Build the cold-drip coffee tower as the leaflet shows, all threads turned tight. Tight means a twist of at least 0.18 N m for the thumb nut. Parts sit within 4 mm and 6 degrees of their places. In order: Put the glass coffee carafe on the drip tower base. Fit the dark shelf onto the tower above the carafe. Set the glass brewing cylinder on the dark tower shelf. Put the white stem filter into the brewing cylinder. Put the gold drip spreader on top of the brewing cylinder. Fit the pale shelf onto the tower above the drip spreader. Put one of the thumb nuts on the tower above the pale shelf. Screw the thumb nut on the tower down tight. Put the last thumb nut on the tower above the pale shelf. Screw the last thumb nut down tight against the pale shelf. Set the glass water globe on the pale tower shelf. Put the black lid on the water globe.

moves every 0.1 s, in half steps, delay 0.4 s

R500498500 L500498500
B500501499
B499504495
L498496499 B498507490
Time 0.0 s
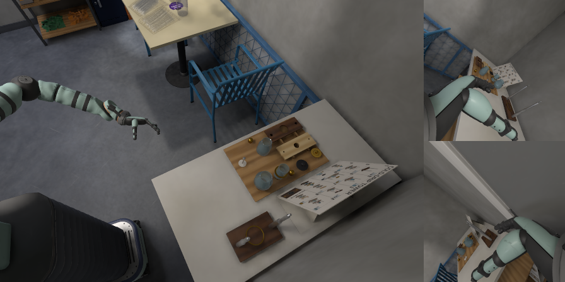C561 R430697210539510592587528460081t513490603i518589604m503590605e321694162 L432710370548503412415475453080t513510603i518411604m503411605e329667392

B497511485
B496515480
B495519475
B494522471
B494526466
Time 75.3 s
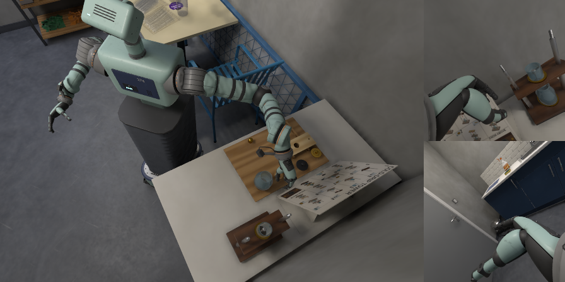C561 R325732394548510413414527456081t513490603i518589604m503590605e345717512 L570711322495597476436515575015t512480605i513441605m506463562e554702418

L572542562489466506500
L572544560491464507500
L571544558491464507500
L570546555490464504500
L570548555490466504500
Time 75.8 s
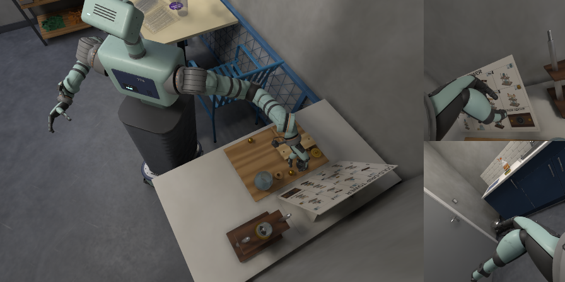C561 R325732394548510413414527456081t513490603i518589604m503590605e345717512 L590721341498593464414517549015t512480605i513441605m506463562e547713432

L568550554491466507500
L569552552491464507500
L567552552489464506500
L565552551490464504500
L565552551490464504500
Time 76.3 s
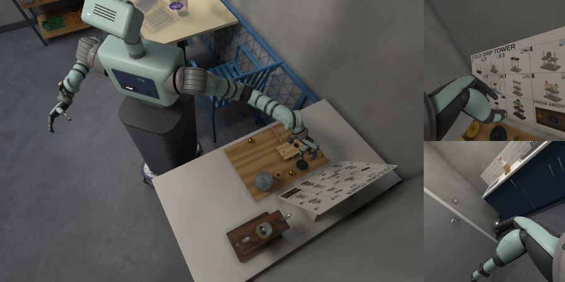C561 R325732394548510413414527456081t513490603i518589604m503590605e345717512 L611734357505589455402513516015t512480605i513441605m506463562e541721435

L563556552491466507500
L558556552491466507500
L555554551491466505500
L544552544492472503500
L531546535495478502500
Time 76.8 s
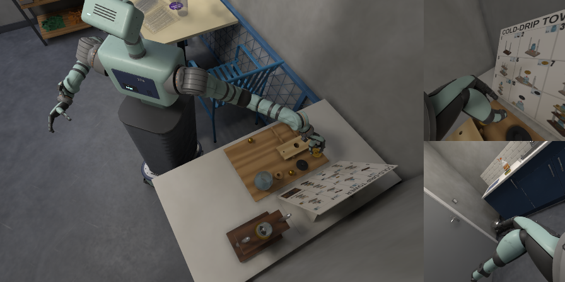C561 R325732394548510413415527456081t513490603i518589604m503590605e345717512 L630750372515585449402506482015t512480605i513441605m506463562e539725431

L518534520497484503500
L510522508497492501500
L503512503
hold
hold
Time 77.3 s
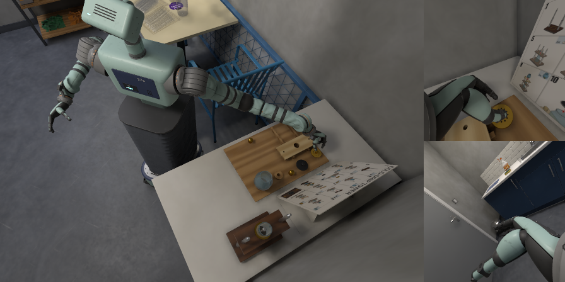C561 R325732394548510413414527456081t513490603i518589604m503590605e345717512 L641763383523582448409500459015t512480605i513441605m506463562e541725425

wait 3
L498494495
hold
L499496497
L499496497
hold
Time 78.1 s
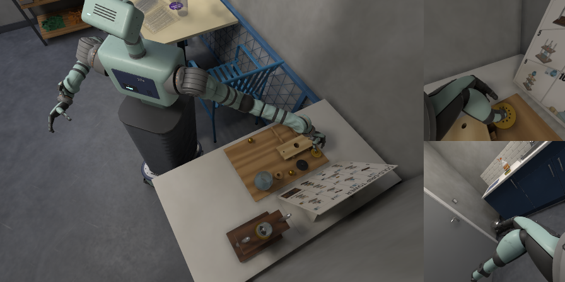C561 R325732394548510413414527456081t513490603i518589604m503590605e345717512 L642765384524582448409500458015t512480605i513441605m506463562e541725424

hold
L499504497
L502512496500498500500
L502520496
L499524497t500497500i500503500
L499520497501500498500t500494500i500505500
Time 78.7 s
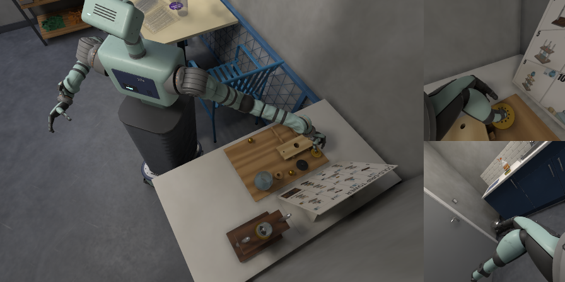C561 R325732394548510413414527456081t513490603i518589604m503590605e345717512 L642766383524582448409500458015t512480605i513441605m506463562e541725423

L498512499i500505500
L498504499t500495500i500505500
L498500499t500495500i500505500
Lt500495500i500505500
Lt500495500i501506500
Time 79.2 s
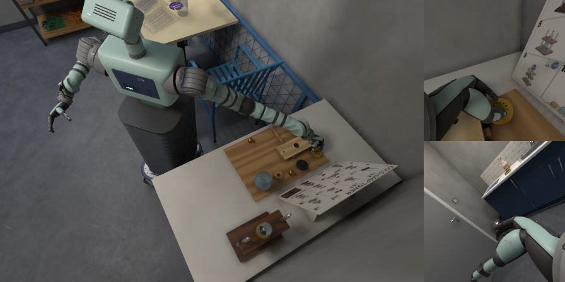C561 R325732394548510413414527456081t513490603i518589604m503590605e345717512 L643772383525582448409500458009t512476605i513445605m506463562e541725420

Lt501497499i501504499
Lt501491497i502509497m500500499
Lt502485494i503514494m500500497
Lt501483493i502515493
L498492499t501483494i502516494m500500497
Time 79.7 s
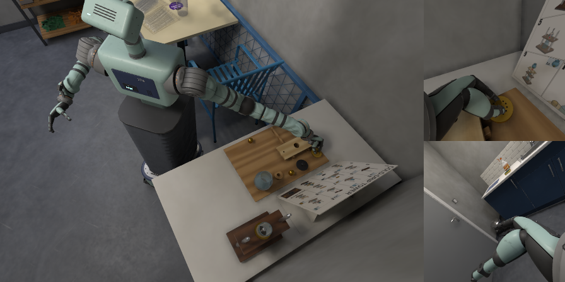C561 R325732394548510413414527456081t513490603i518589604m503590605e345717512 L643772383525582448409500458003t513472605i513449606m506463562e541725420

L498484499m500500497
L493472495t502484494
L488462488500502500500i503517493m500500497
L479452476500506500500
L469444461500510500500
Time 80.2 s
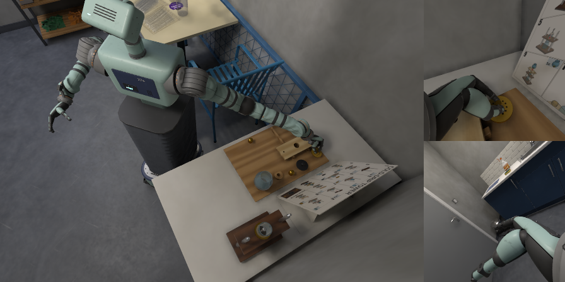C561 R325732394548510413414527456081t513490603i518589604m503590605e345717512 L643771383525582448409500458001t512470604i513450605m506463558e541725420

L458440450500512500500t503484494m500500498
L448438442500512500500
L440438436500514500500
L436438435500514500500i503516494m500499498
L434440434499514502500
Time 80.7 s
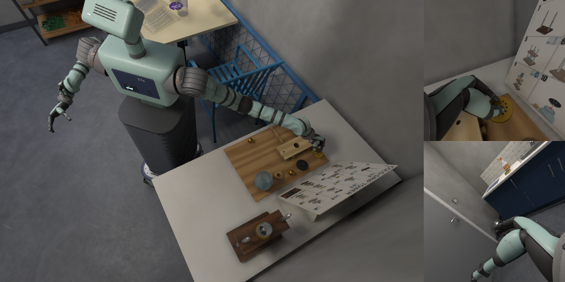C561 R325732394548510413414527456081t513490603i518589604m503590605e345717512 L636759375522582447407501463001t512471604i513451605m506463555e538728424

L432442435499514502500
L431444437500512500500
L431444437500512500500
L430446434499512502500
L427448435499512502500e500502468
